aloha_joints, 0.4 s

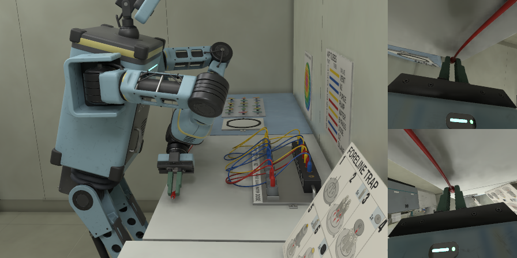R joints 107 19 -135 134 81 -103 30, 232 -277 33, 0 -77 -64, 100 0 1, 12. L joints 111 25 -145 137 74 -99 27, 235 332 32, 2 78 -63, -100 1 -1, 12. Torso joints 478. Base. Camera 461 -1526 570, -12 96 -26, 99 11 -5
[1.943, 0.435, -2.527, 2.395, 1.295, -1.724, 0.478, 0.11, 1.859, 0.335, -2.361, 2.336, 1.421, -1.790, 0.528, 0.11, 0.478, 0.000, 0.000, 0.000]

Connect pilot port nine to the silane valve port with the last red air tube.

[2.116, 0.421, -2.343, 2.323, 1.364, -1.731, 0.396, 0.00, 2.106, 0.521, -2.292, 2.350, 1.331, -1.756, 0.316, 0.00, 0.479, 0.000, 0.000, 0.000]
